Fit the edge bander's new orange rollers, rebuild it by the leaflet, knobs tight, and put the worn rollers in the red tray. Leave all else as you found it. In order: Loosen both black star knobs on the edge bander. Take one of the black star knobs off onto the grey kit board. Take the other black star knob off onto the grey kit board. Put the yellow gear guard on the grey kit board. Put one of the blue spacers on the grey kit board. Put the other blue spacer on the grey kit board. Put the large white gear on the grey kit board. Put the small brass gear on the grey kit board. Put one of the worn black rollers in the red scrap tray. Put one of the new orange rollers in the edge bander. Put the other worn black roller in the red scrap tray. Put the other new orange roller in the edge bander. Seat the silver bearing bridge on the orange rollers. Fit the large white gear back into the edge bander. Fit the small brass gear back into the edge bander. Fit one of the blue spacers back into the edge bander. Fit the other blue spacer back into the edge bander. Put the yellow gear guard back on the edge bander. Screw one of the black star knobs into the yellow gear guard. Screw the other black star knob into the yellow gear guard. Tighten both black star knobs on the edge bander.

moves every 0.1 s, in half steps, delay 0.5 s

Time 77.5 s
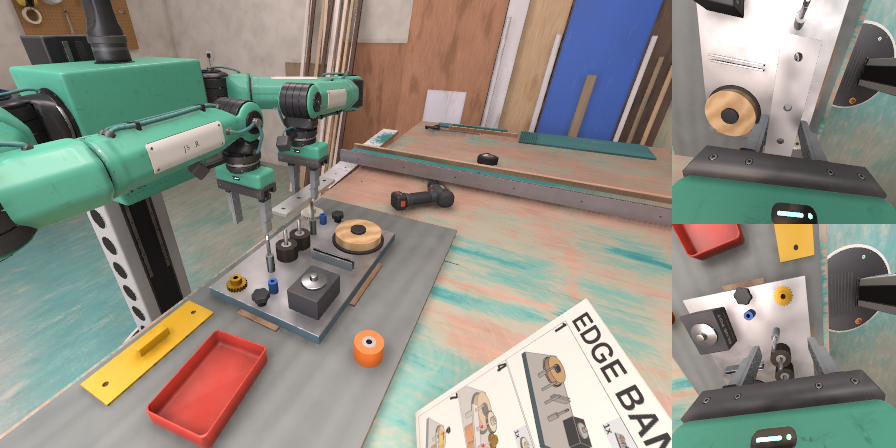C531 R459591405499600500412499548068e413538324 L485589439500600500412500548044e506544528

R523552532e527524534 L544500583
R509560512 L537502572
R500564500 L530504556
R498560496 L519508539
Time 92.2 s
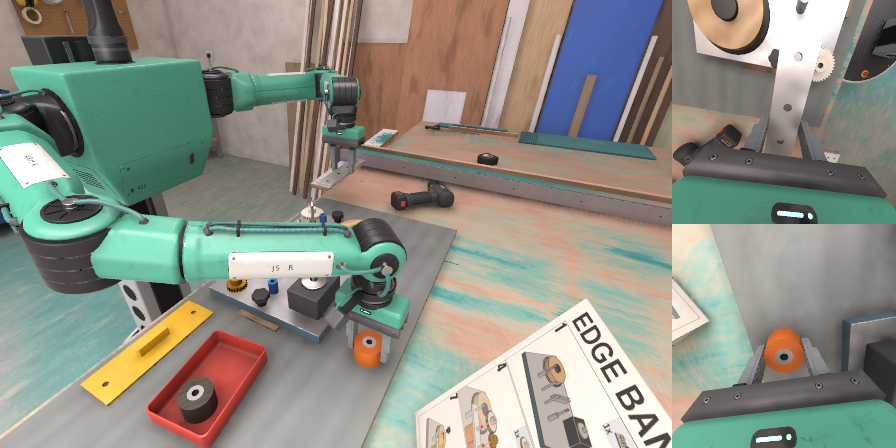C531 R512625346499600500412499548051e421557333 L505591476500600500412500548044e489544567

R489414515
R482408531
R474412549e493456492
R464428569
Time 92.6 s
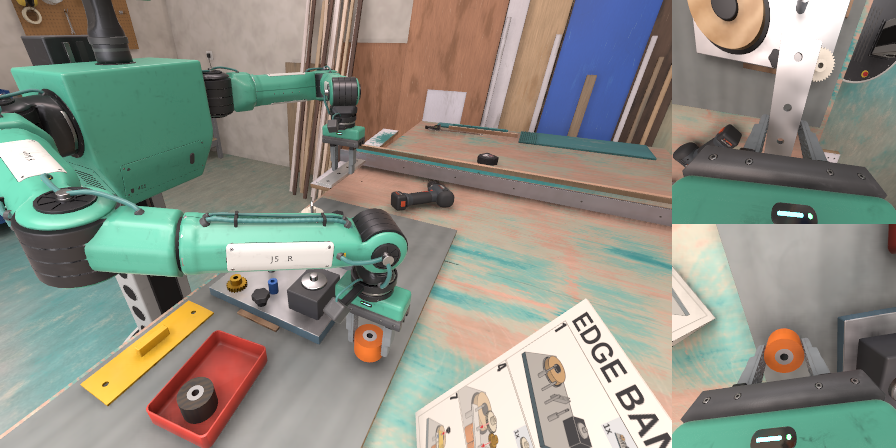C531 R512618346499600500412499548051e420553332 L505591476500600500412500548044e489545567

R457446582
R454468591
R453484597
R452494599e506500506
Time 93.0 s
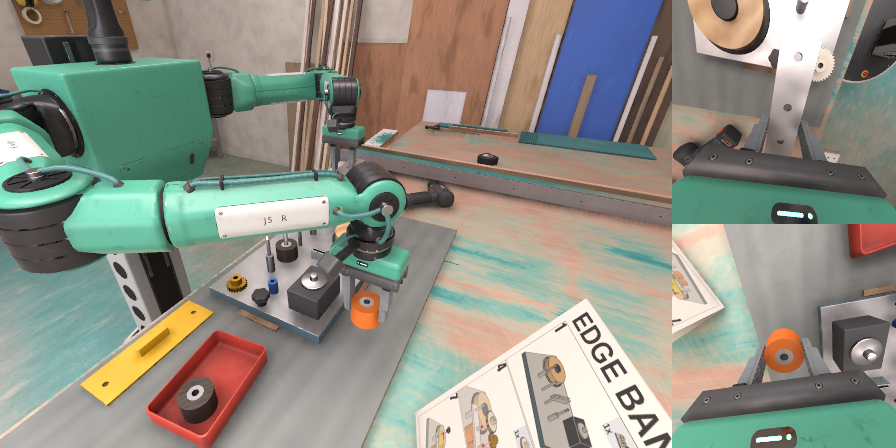C531 R509601353500600500412500548051e418544329 L505591476500600500412500548044e489545567

R451498601e510498510 Le504492498
R449500600e516496516
R449502600
R453496597
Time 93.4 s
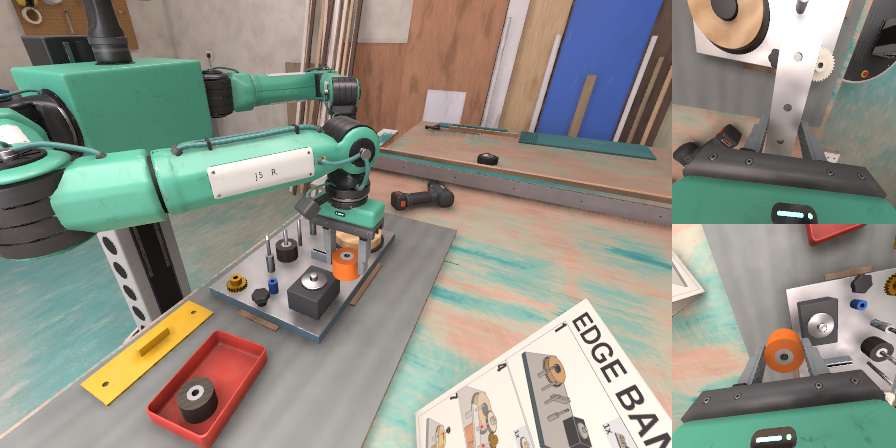C531 R501593371500600500412500548051e417541328 L505591476500600500412500548044e489545567

R452500599
R452500599
R453500597
R457502586e528502535
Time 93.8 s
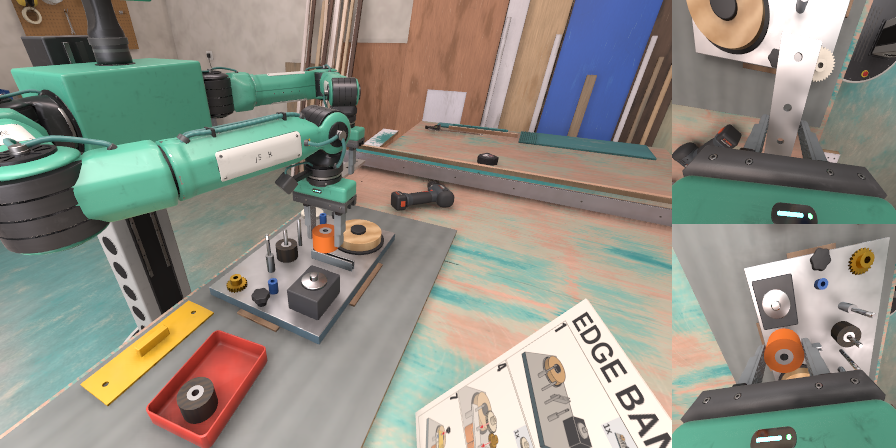C531 R491593392500600500412500548051e420540331 L505591476500600500412500548044e489543567

R464506569e523500532 Le501506494
R472510548
R481514533
R489512515
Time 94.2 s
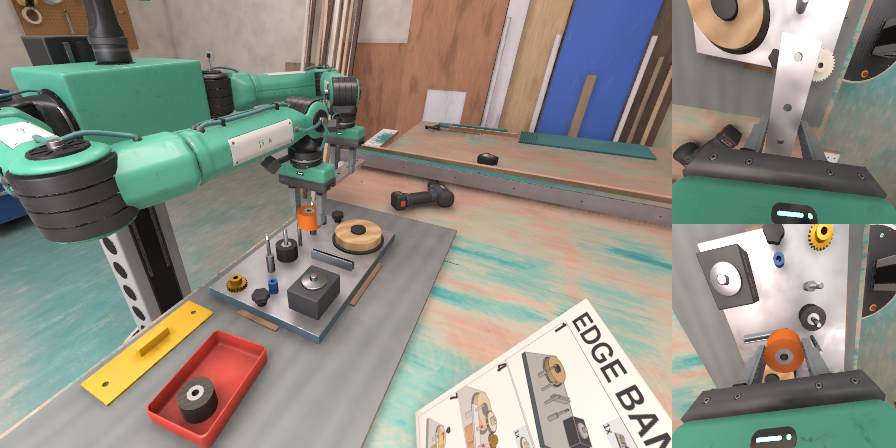C531 R481593412500600500412500548051e426541337 L505591476500600500412500548044e489543567

R494514506
R496508500
R498504499
hold
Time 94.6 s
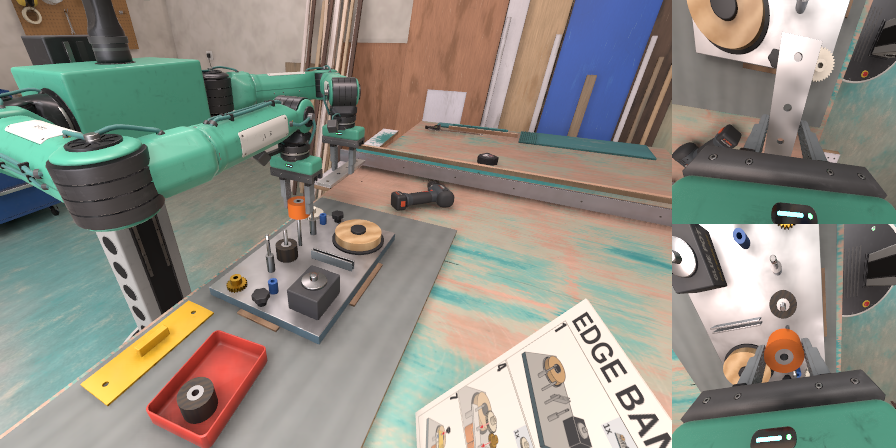C531 R475595424499600500412499548051e429541342 L505591476500600500412500548044e490544567

hold
hold
hold
hold
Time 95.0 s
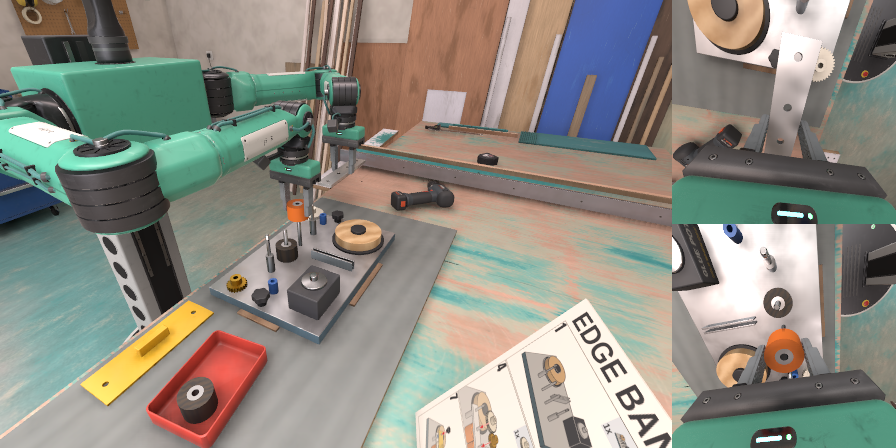C531 R475598424499600500412499548051e430543343 L505591476500600500412500548044e490544567

R497498498
R495500497
R496504500
R496508500
R498508499
R498508499
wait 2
